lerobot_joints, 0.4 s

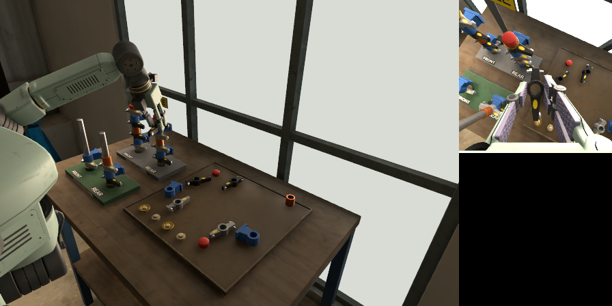R joints -64 112 62 101 82 94 -50, 750 63 1071, 43 4 -90, 10 -99 1, 30. Torso joints 581. Base. Camera 0 -486 1443, 82 32 -47, 37 -93 2
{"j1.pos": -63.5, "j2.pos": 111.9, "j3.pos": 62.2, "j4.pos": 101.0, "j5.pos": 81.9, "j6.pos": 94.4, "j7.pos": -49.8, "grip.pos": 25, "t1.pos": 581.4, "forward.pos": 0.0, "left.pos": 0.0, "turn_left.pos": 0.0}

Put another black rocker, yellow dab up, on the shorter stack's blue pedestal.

{"j1.pos": -71.2, "j2.pos": 117.5, "j3.pos": 65.9, "j4.pos": 93.8, "j5.pos": 84.0, "j6.pos": 100.2, "j7.pos": -66.9, "grip.pos": 17, "t1.pos": 581.4, "forward.pos": 0.2, "left.pos": 0.1, "turn_left.pos": 0.0}
